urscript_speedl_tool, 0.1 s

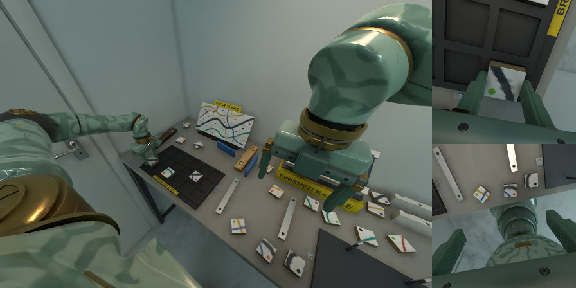R 148 239 163, 0 100 0, 81 0 -58, 110. L -321 512 507, 0 100 -1, -58 -1 -81, 45. Base. Head 36 39. Camera 548, 0 63 78, 100 0 0

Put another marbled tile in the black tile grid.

speedl(in_tool([0.000, 0.000, 0.000, 0.00, 0.00, 0.00]), a=5) # right
rq_move(0) # right
speedl(in_tool([0.010, -0.003, 0.026, 0.00, 0.00, 0.00]), a=5) # left
rq_move(174) # left
set_base([0.000, 0.000, 0.00])
set_head([0.00, 0.00])
